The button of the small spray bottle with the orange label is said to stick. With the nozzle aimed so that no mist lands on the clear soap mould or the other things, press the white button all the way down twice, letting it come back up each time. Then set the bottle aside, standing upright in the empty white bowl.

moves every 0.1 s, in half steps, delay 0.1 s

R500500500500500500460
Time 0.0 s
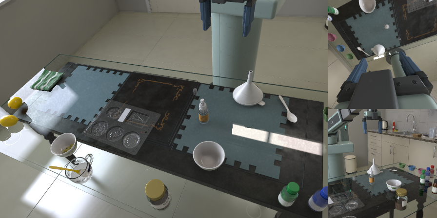C547 R523577381500600500416500555094e528529404

R493510497500500500460
R482528491500500500460
R468548485
R458564479500500500466
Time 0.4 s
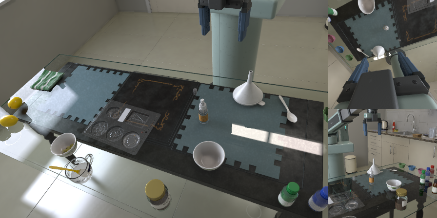C547 R521581380500600500416500555082e527531403

R452580477
R452590474
R455598476
R462602480
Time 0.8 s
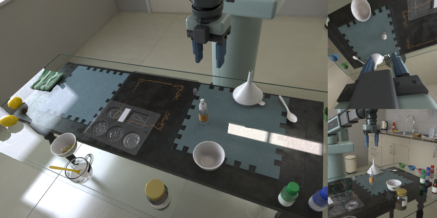C547 R510598375500600500416500555053e519545399

R470600486
R479592491
R489578494
R497558497
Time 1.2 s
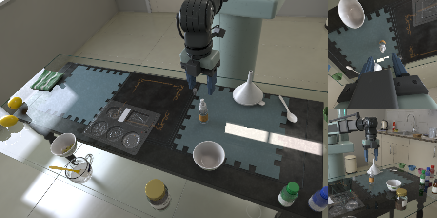C547 R505619372500600500416500555053e513563396

R498536499
R500514500
R500502500
hold
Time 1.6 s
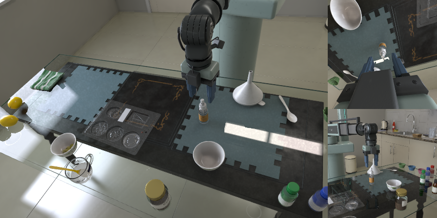C547 R504626372500600500416500555053e513570396

hold
R500514500
R500536503
R500558503
R500576500
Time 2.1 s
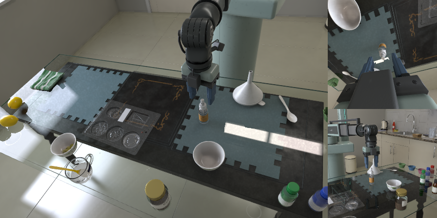C547 R504629372500600500416500555053e513573396

R500570500
R500556500
R500534500
hold
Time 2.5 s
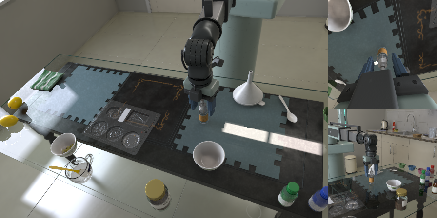C547 R504643372500600500416500555053e513585396

hold
hold
hold
R500500500500500500476
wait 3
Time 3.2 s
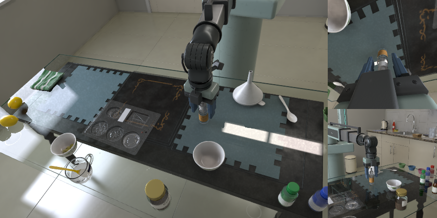C547 R504645372500600500416500555053e513587396

hold
hold
hold
hold
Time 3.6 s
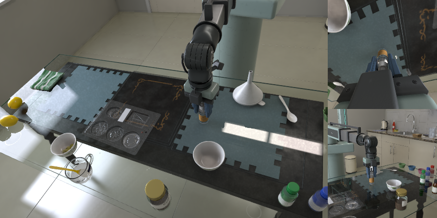C547 R504645372500600500416500555031e513587396

R502498501500496500500
R502490507500482500497
R504484511500466500500
R502488507500456500500
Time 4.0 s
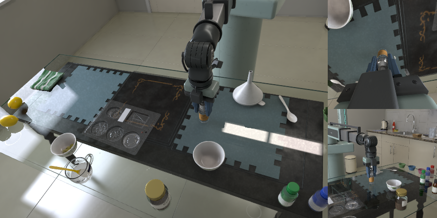C547 R505644373500600500412500547031e513586396

R502496501500448500500
R500500500500440500500
R500500500500436500500
R500500500500438500500
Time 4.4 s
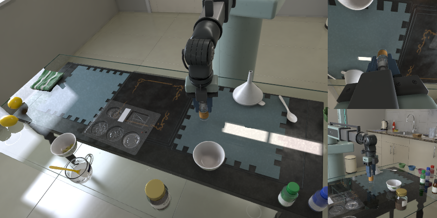C547 R505643374500600500400500509031e513585397

R502498504500444500500
R508492525500454500500
R516486547500458500500
R521490566500460500500
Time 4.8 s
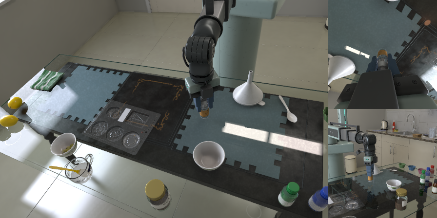C547 R506642377500600500404500471031e514584399

R523502570500460500500
R522512562500460500500
R518518545500462500500
R510518526500460500500
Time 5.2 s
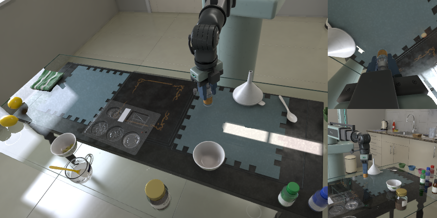C547 R511643390500600500417500444031e519584413

R503516513500464500500
R502510504500478500500
hold
hold
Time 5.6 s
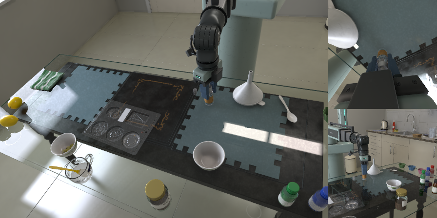C547 R512645393500600500431500428031e520586417

R500502500500502500513
hold
hold
hold
R500500500500500500500
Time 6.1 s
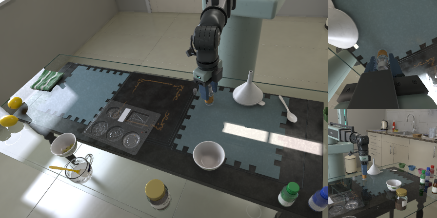C547 R512645393500600500430500428043e520587417

hold
hold
R500488500
R500468500
R500446500
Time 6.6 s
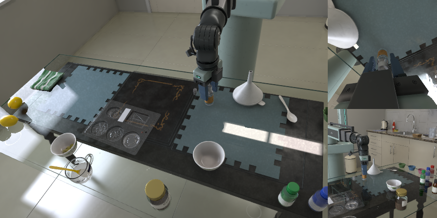C547 R512644393500600500430500428044e520586417

R500432500
R500432500
R500444500
R500468500
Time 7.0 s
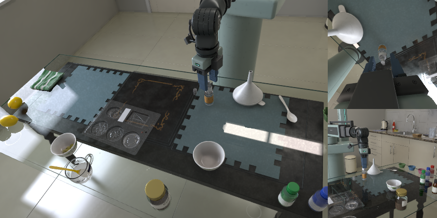C547 R512633393500600500430500428044e520575417

hold
hold
R498500499500500500460
R498500499500500500460
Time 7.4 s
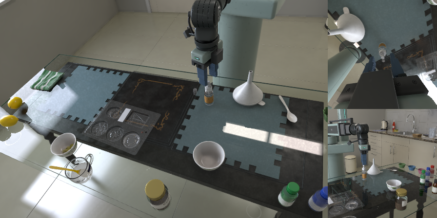C547 R512627393500600500430500428044e520572417

R500500500500500500460
hold
hold
R500500500500500500464
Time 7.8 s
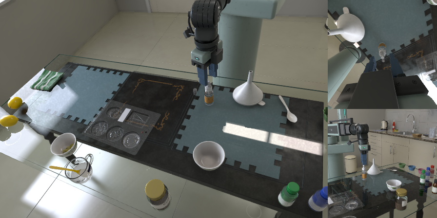C547 R512627393500600500430500428041e520572417

hold
hold
hold
hold
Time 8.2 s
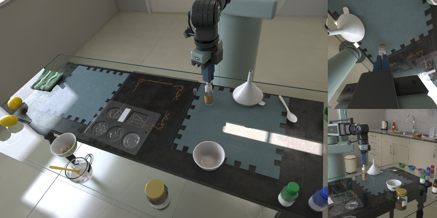C547 R512627393500600500430500428000e520572417

hold
R500506500
R500516500
R500522500
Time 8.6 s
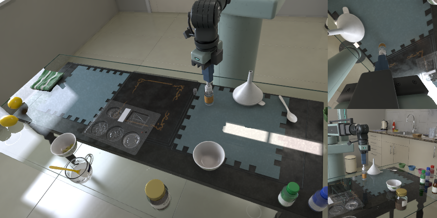C547 R512628393500600500430500428000e520572417

R500524500
R502526501
R502532501
R502534501
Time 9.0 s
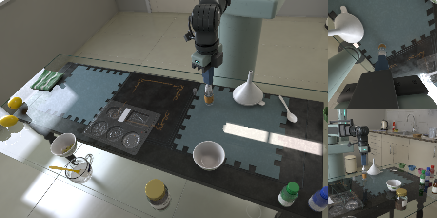C547 R512630393500600499430499428000e520574417

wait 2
R500520500
R500506500
R500494500
R502488501
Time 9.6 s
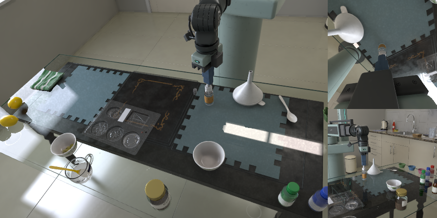C547 R512630393500600499430499428000e520574417

R502492501
hold
hold
R498506499
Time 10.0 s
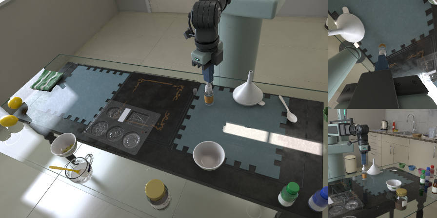C547 R512628393500600500430500428000e520572417

R498512499
R500520500
R502524501
R502530501
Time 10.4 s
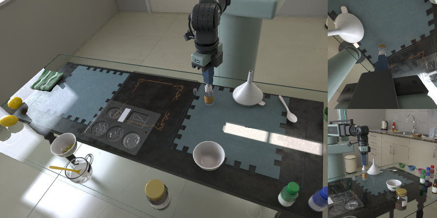C547 R512630393500600499430500428000e520574417

R502532501
R502534501
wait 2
R502520501
R500506500
R502492501
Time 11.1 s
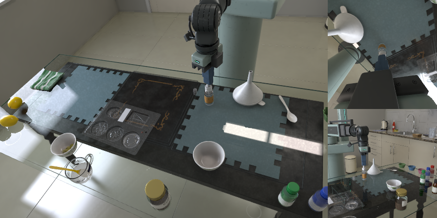C547 R512630393500600499430499428000e520574417

R502484501
R500488500
hold
hold
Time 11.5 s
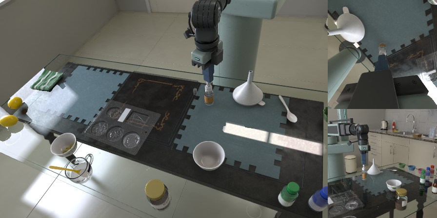C547 R512628393500600500430500428000e520572417

hold
R500500500500500500540
R500500500500500500540
R500500500500500500540
R500498500500500500540
R500498500500500500540
R500500500500500500540
R500500500500500500540
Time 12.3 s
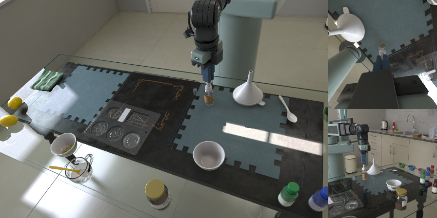C547 R512627393500600500430500428006e520572417

R500500500500500500532
hold
hold
hold
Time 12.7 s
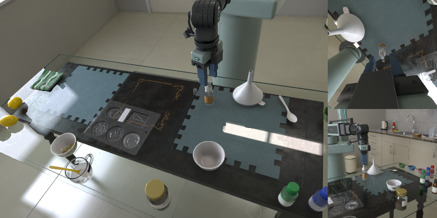C547 R512627393500600500430500428046e520572417

hold
R500512500
R500532500
R500552500
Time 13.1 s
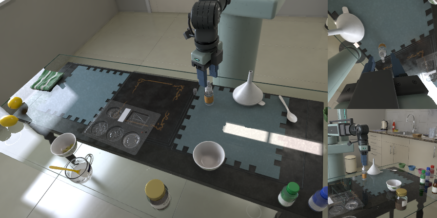C547 R512629393500600500430500428047e520572417

R500566500
R500566500
R500552500
R500534500
